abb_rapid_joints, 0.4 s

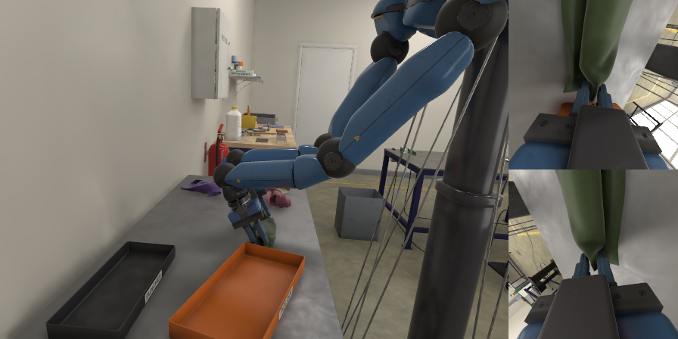R joints -2 20 65 2 -115 -86, 443 -195 29, -49 2 -87, 87 -2 -50, 19. L joints -23 30 49 11 -107 -68, 448 16 29, -50 2 -87, -87 2 50, 19. Torso joints 800. Base. Camera 442 892 469, 4 -97 -24, -100 -6 5
T_ROB_R: MoveAbsJ [-2.0,20.1,65.3,2.2,-114.9,-86.1], vmax, fine, tool0;
T_ROB_R: g_MoveTo 18.7;
T_ROB_L: MoveAbsJ [-23.0,30.3,48.7,10.8,-106.8,-67.7], vmax, fine, tool0;
T_ROB_L: g_MoveTo 19.2;
Set_torso [800.4];
Set_base [0.0,0.0,0.0];

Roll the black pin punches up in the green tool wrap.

T_ROB_R: MoveAbsJ [-1.9,14.3,81.3,1.6,-113.9,-86.2], vmax, fine, tool0;
T_ROB_R: g_MoveTo 58.6;
T_ROB_L: MoveAbsJ [-24.0,22.4,69.4,7.3,-108.6,-66.1], vmax, fine, tool0;
T_ROB_L: g_MoveTo 59.2;
Set_base [-0.1,0.2,0.0];
